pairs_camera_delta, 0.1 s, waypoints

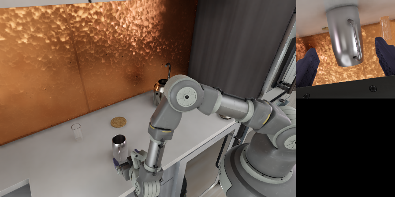R -99 264 796, -44 -14 89, -88 26 -39, 94. Camera 751, 0 -83 -56

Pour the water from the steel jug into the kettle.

position x=-33 y=-22 z=+60 rotation rx=+0.0 ry=-0.1 rz=+0.0
